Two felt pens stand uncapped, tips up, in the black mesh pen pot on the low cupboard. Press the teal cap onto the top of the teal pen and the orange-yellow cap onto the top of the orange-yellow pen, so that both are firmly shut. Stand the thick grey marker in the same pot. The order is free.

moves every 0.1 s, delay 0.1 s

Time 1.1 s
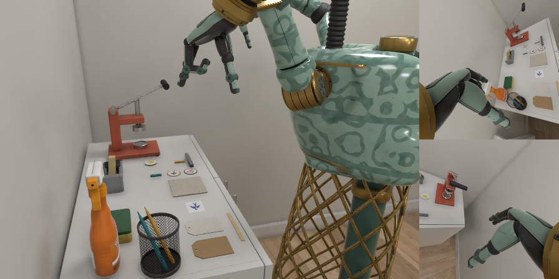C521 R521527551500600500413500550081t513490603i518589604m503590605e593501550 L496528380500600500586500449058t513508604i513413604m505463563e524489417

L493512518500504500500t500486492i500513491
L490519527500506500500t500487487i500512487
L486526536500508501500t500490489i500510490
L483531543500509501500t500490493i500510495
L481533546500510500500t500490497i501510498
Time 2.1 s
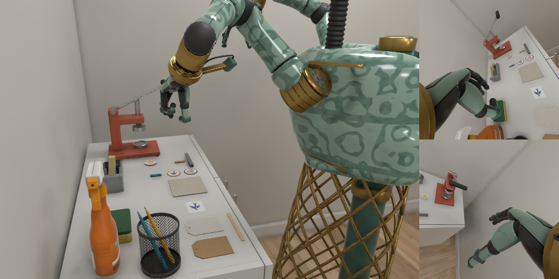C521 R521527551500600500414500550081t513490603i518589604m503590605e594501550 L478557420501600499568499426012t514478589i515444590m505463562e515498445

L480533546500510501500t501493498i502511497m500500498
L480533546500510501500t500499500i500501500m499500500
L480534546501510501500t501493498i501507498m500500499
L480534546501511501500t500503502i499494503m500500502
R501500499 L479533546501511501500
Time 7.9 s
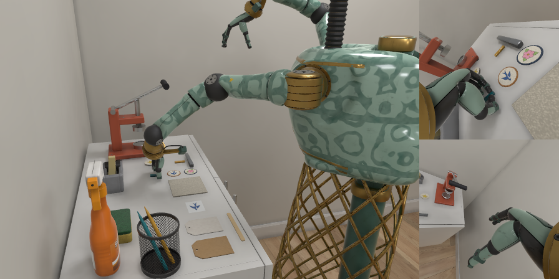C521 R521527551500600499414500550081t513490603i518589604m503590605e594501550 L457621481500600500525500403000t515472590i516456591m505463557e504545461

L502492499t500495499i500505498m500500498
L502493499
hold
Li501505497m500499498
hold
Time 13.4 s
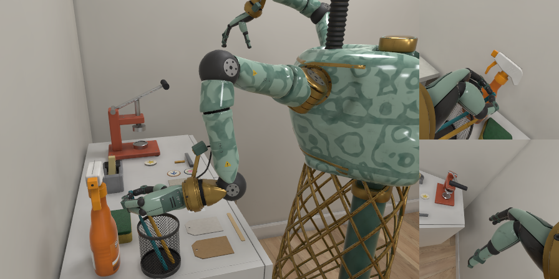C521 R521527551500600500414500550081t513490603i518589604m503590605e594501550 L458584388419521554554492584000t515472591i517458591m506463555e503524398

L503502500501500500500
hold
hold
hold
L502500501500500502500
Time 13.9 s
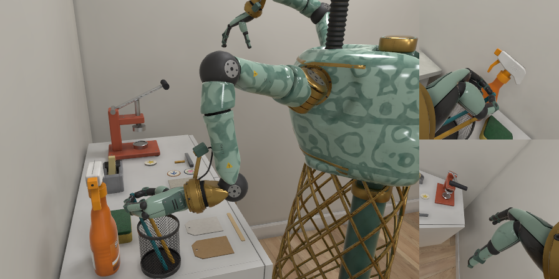C521 R521527551500600500413500550081t513490603i518589604m503590605e594501550 L459585388418521554553489584000t515472591i516457591m506463555e503525397

L502500500500500503500
L502501499500500502500
L502502500
hold
L501501501
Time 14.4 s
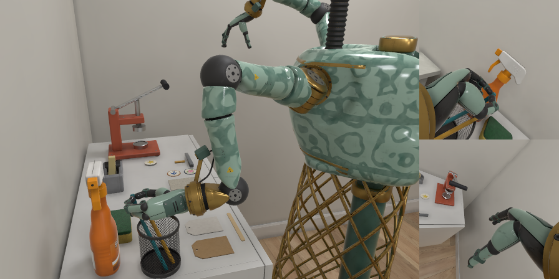C521 R521527551500600500413500550081t513490603i518589604m503590605e594501550 L459585387418518554553491584000t514472591i516457591m506463555e503527396

hold
L501501501
hold
L502501500
L503501499
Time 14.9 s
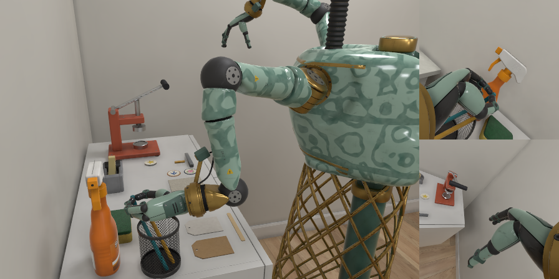C521 R521527551500600500414500550081t513490603i518589604m503590605e594501550 L459586388418518554553491584000t515472591i516457591m506463555e504527395

L503501499
L502501500
hold
hold
L503498499
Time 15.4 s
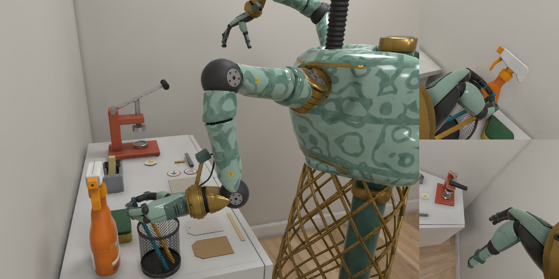C521 R521527551500600500413500550081t513490603i518589604m503590605e594501550 L459587387418518554553491584000t514472591i516457591m506463555e504528395

L505497497499500499500
L509496495498500498500
L511496494499500498500
L512496493501500501500
L513496493502500504500
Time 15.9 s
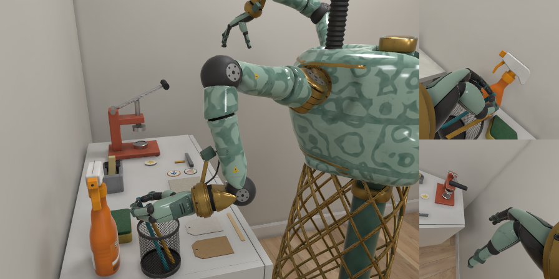C521 R521527551500600500414500550081t513490603i518589604m503590605e594501550 L463585385418521554553490584000t514472591i516457591m506463555e504526396

L513496493504500506500
L512497493505500507500
L509498495504500506500
L506499497502500504500
L503499499501500502500
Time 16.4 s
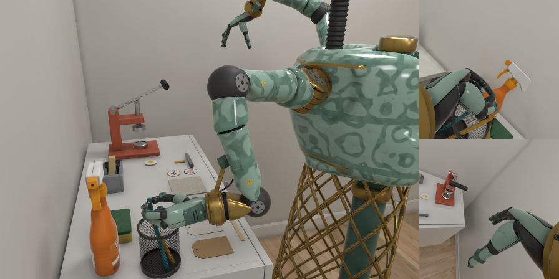C521 R521527551500600500413500550081t513490603i518589604m503590605e594501550 L468584382417509555554490583000t514472591i516457591m506463555e506530390

hold
hold
hold
L502500500499500502500t501495497m500500501
L502500500498500503500m500500502
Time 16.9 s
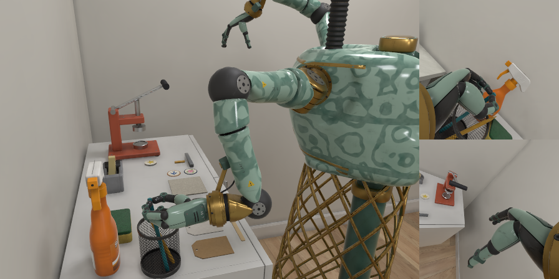C521 R521527551500600499414500550081t513490603i518589604m503590605e593501550 L469584381417507555554491583000t514472591i516457591m506463555e507531390

L501500500497501504500m500500503
L501501500496501505500
L502502500496500504500m500500502
L502503500497500503500
L502504500
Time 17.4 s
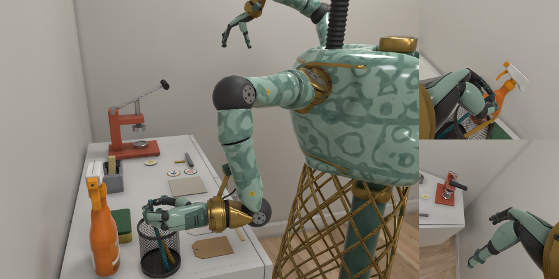C521 R521527551500600500413500550081t513490603i518589604m503590605e593501550 L469585381417505555555501583000t515472591i516457591m506463558e509535387

L503506500
L503507499
L503507499
L503507499
L502506500
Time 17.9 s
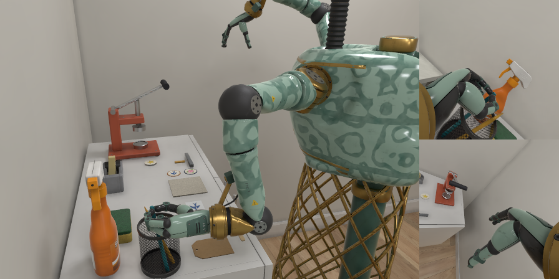C521 R521527551500600500413500550081t513490603i518589604m503590605e593501550 L469588381417504555555501583000t515472591i516457591m506463558e511537384

L502507499
L502508498t500493497i501504498
L501507497i501505497m500500499
L500505495
L499501496
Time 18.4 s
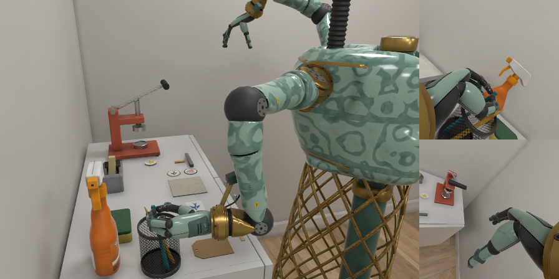C521 R521527551500600499413500550081t513490603i518589604m503590605e593501549 L470589381417504555556501583000t516472591i517457592m506463558e512539383

L500498498t499495497i500504497
L502497500
L502498501
Lt500495498m500500501
hold
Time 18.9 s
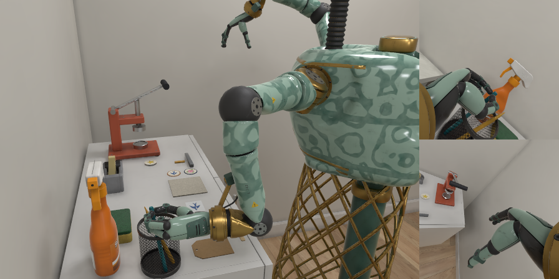C521 R521527551500600500413500550081t513490603i518589604m503590605e593501550 L469588381417505555555501583000t515472591i516457591m506463557e511538384

Lt500494497
Lt500492497i501506497
hold
L500499501501500499500
L499498501502499498500
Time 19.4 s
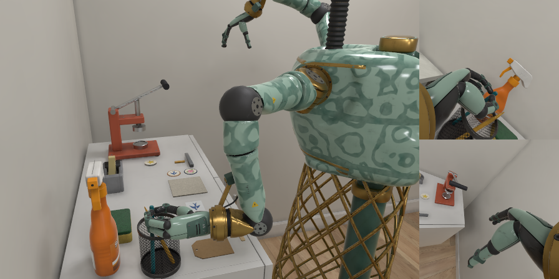C521 R521527551500600500414500550081t513490603i518589604m503590605e593501550 L469588381417505555555501583000t515471591i518457592m506463558e512538384

L495498503503498495500t501495498i499505497
L490499505504498492500
L488501506505497491500
L488502505505497492500
L491502503504498494500
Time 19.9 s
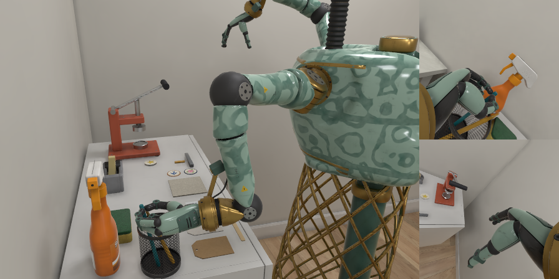C521 R521527551500600500414500550081t513490603i518589604m503590605e593501550 L463589383416512552551486585000t515471591i517457593m506463558e507531390

L495502502502498496500
L498501501501499498500
L500501500
hold
hold
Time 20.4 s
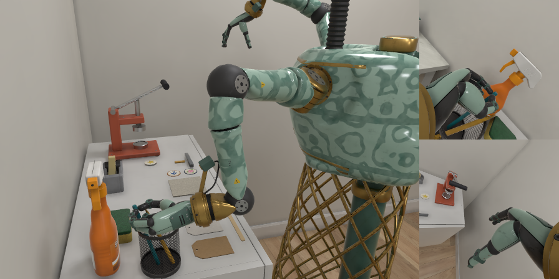C521 R521527551500600500414500550081t513490603i518589604m503590605e593501550 L462589383415514551549482585000t514471591i516457593m506463558e506530391

L501500500
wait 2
L501500500
Lt501497498i500504497
Lt500499499i500501499
Lt500501500i500499500
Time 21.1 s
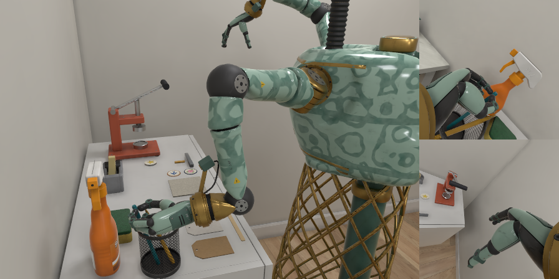C521 R521527551500600500413500550081t513490603i518589604m503590605e593501550 L461589383415514551549482585000t514471591i516457593m506463558e506530391

Lt500502500i500498500
Lt500504500i500496500
Lt500505500i500494500
Lt500502500i499491500m500500502
Lt500499500i499491500m500500503
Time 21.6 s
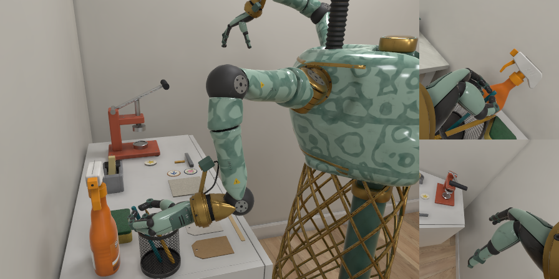C521 R521527551500600500413500550081t513490603i518589604m503590605e594501550 L462589383415514551549482585004t514475591i516453592m506463558e506530391

L501499500i498493500m500500503
L500496500499501500500t500498500i499496499
L500491501498503500500i499499499m500500501
L500486504497506500500
L499483509495509500500i500501500
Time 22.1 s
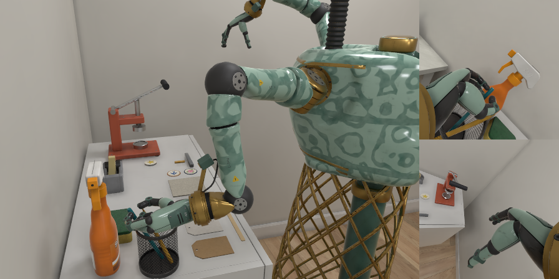C521 R521527551500600500414500550081t513490603i518589604m503590605e593501550 L461588383417515553551483585007t514474591i514444591m506463561e505528392

L500483520491514500500i500503500
L501486530488519500500
L501492540486522500500i500503500
L502497548484525500500
L503500552483526500500
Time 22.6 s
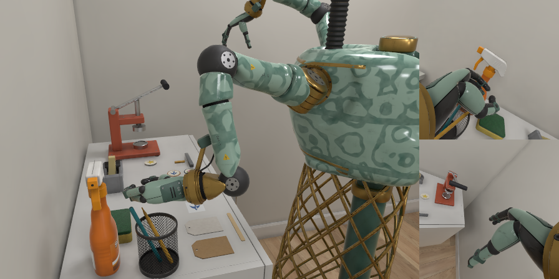C521 R521527551500600500414500550081t513490603i518589604m503590605e594501550 L461581397435527571573497568006t514473591i515447591m506463562e501522402

L504502552482526500500
L504503553482526500500
L504504553482526501500
L503505553481526502500
L504506554481526502500
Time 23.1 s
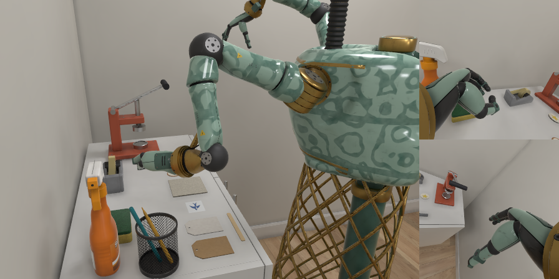C521 R521527551500600500414500550081t513490603i518589604m503590605e594501550 L463583426473554580596513524005t514473591i515448591m506463562e497518420

L504506554481526503500e506496551
L504507554481525504500
L504508554482525504500
L504508553482525505500
L505508553482525507500
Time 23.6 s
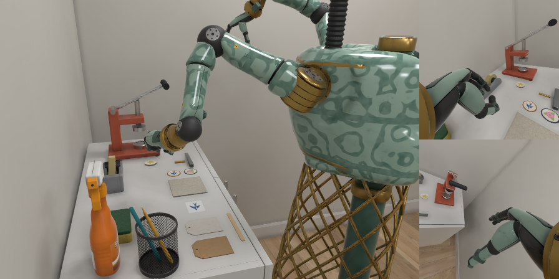C521 R521527551500600500414500550081t513490603i518589604m503590605e594501550 L465589458507582556592517465005t514473591i515448591m506463562e504516451

L505510554483525508500
L505512554484525508500e516504523
L505513553485525509500e509502511
L505513551486525510500e505505508
L505514549487524510500e500512508
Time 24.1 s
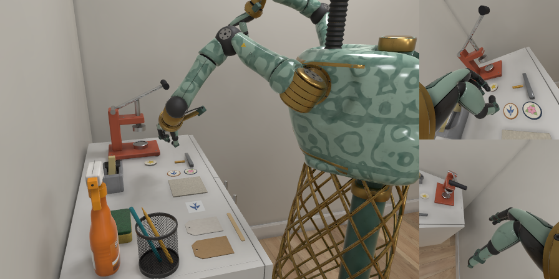C521 R521527551500600499414500550081t513490603i518589604m503590605e594501550 L468595485513596525566510425005t514473591i515448591m506463562e511517463

L504517540490522509500e496518506
L502520530492519508500e494522504
L501520518494514507500e492521501
L501517508497509505500e492518499
L501513501499505503500e492514497
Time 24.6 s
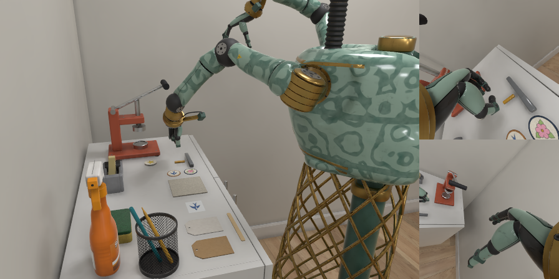C521 R521527551500600499413500550081t513490603i518589604m503590605e594501550 L469605504503600501531500405005t514473591i515448591m506463562e510525466

L500508498500503502500e494510497
Le498506499
L501501498500500500500
hold
hold
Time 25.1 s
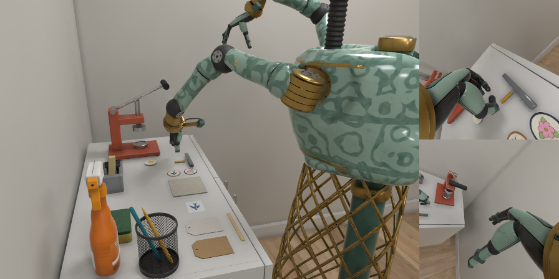C521 R521527551500600499413500550081t513490603i518589604m503590605e594501550 L469610505500600500525500403005t514473591i515448591m506463562e508528465

hold
hold
L501500496
L501500495
hold
hold
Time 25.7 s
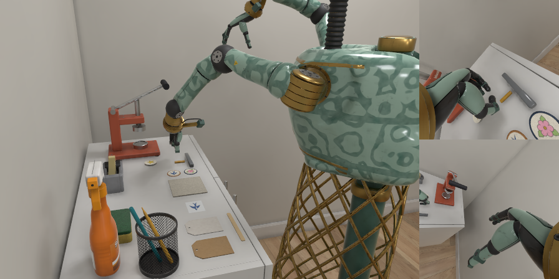C521 R521527551500600499413500550081t513490603i518589604m503590605e594501549 L469610504500600500525500403005t514473591i515448591m506463562e508528465

L504503499t500503499i500497500
L507507500
L510512500t500503500e495508498
L511516501e493510495
L509517500
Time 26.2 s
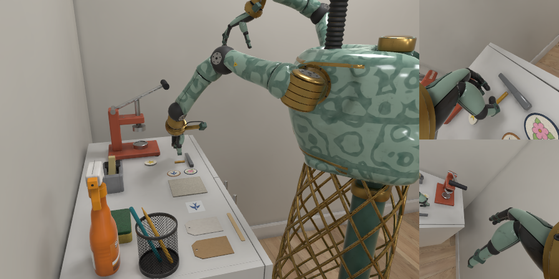C521 R521527551500600499413500550081t513490603i518589604m503590605e594501550 L471613505500600500525500403009t514476590i515445591m506463562e508529465

L507516499
L504512499
L502509499
L502506498
L502503498
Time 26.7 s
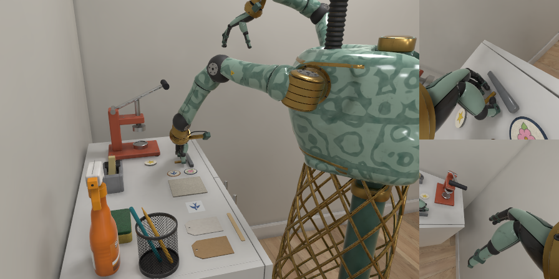C521 R521527551500600499413500550081t513490603i518589604m503590605e594501550 L474621506500600500525500403009t514476591i515445591m506463562e506535464

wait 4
L502501498
hold
hold
Lt500496500i500503501
Lt500495500i500504501
Li500504501
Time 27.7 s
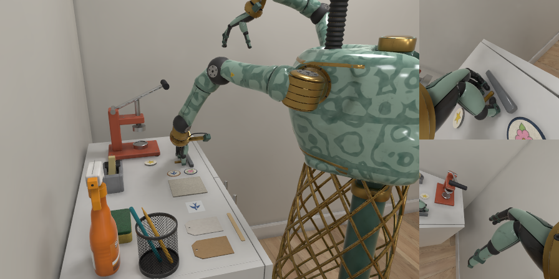C521 R521527551500600499413500550081t513490603i518589604m503590605e594501550 L474622506500600500526500403009t514476591i515446591m506463562e506536464

L501501497i500505500
Li500505500
Lt500499500i500505500
Lt500504500i500504501
Lt500500499i500500499
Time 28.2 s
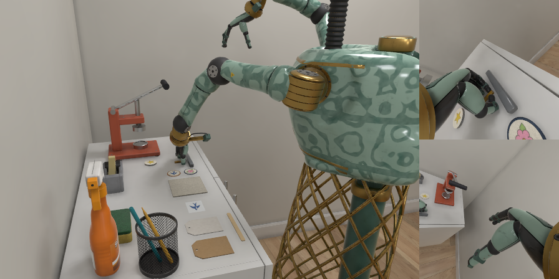C521 R521527551500600499414500550081t513490603i518589604m503590605e594501549 L474622506500600500525500403001t514471591i515453591m506463562e506536464

Lt501497498i501502498m500500498
Lt501495498m500500497
Li501503499
Lm500500497
Li500503499m500500497
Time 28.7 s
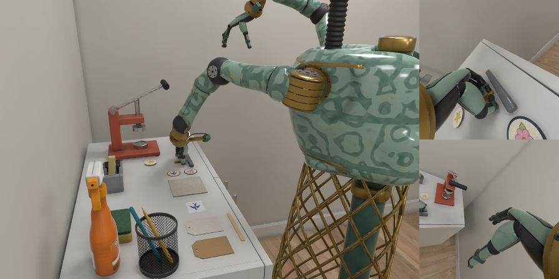C521 R521527551500600499413500550081t513490603i518589604m503590605e594501549 L473622506500600500526500403000t515471589i516454590m506463559e506536464

L502498498t500497499i500503499
L502496498m500500497
L502493498t500496499i500504499
L502492498m500500498
L502493498
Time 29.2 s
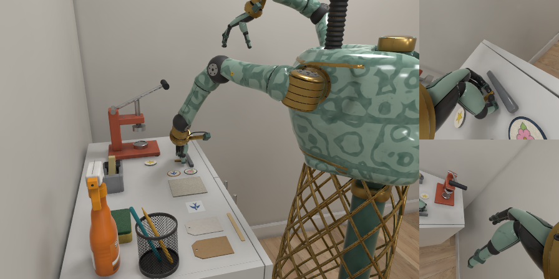C521 R521527551500600499414500550081t513490603i518589604m503590605e594501549 L474620506500600500525500403000t515471590i516454591m506463555e506534464

L502495497i501505498m500499498
L501497498
hold
L502500498
hold
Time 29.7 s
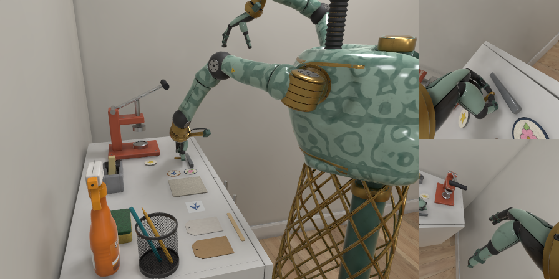C521 R521527551500600499414500550081t513490603i518589604m503590605e594501549 L473618506500600500525500403000t514471590i516455592m506462553e506532464

hold
L501495497501499499500
L501491496502497497500
L500488491505492495500
L499485484507487492500
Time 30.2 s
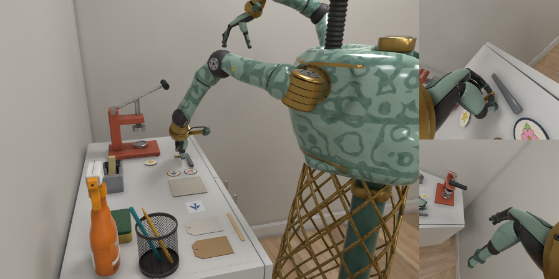C521 R521527551500600499413500550081t513490603i518589604m503590605e594501549 L473616506502600501527500404000t514471590i516455592m506462553e506531463

L497484475510483489500
L496484467512480487500
L495486461513477487500
L495489458514475487500
L496490457515474487500
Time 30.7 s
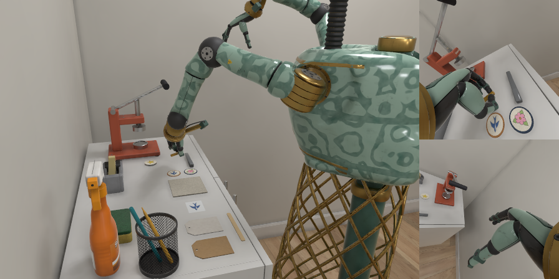C521 R521527551500600499413500550081t513490603i518589604m503590605e594501549 L471607492517595524559509420000t514471590i516455592m506462553e500522449

L496490457515474488500
L496490458515474490500
L497490458515473491500
L497490458515472493500
L497489458515472494500
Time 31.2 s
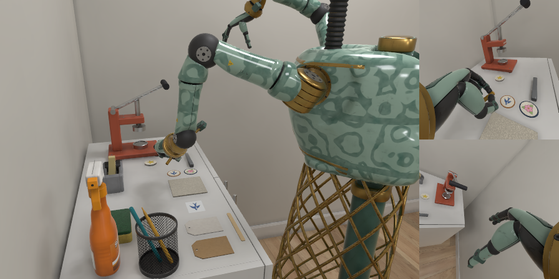C521 R521527551500600499413500550081t513490603i518589604m503590605e594501550 L469601470514579560592511463000t514471590i516455592m506462553e496519427

L497489458514472496500
L498489458513472498500
L498489459513471499500
L498489459513470500500
L498489459511470502500
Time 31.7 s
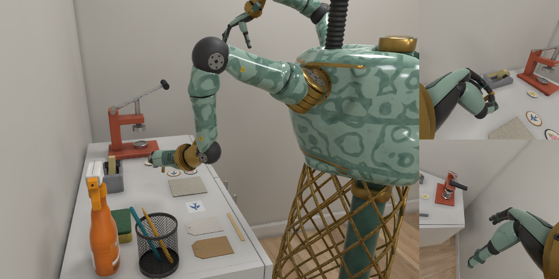C521 R521527551500600499413500550081t513490603i518589604m503590605e594501550 L465594445475557578596507526000t514471590i516455592m506462553e501520404

L497488460510470504500
L497488461509469505500
L497488461507469506500
L497487460505469507500
L497487461504468508500
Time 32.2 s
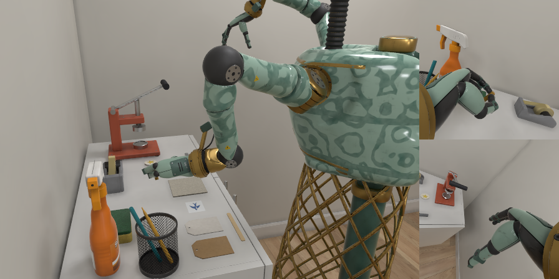C521 R521527551500600499413500550081t513490603i518589604m503590605e594501550 L463588424434542562570504572000t514471590i516455592m506462553e505523395

L496487461502468509500
L495487461500469510500
L495488463498470510500
L496491467497471510500t501496499i501505496e502522491
L498496473497475509500e497524499
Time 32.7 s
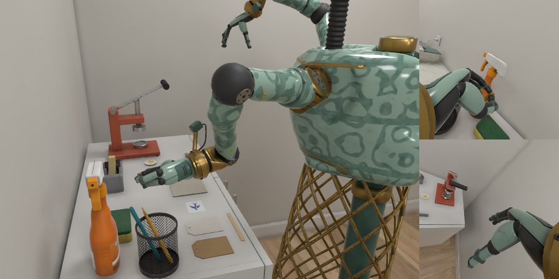C521 R521527551500600500413500550081t513490603i518589604m503590605e593501550 L459581401405527514517509598000t514471590i516455592m506462553e508530388

L501501480496479507500e490517508
L502505489496484505500e482509520
L503508497497488504500e475501534
L503507501498492503500e480498529
L503503501499496502500e490501517
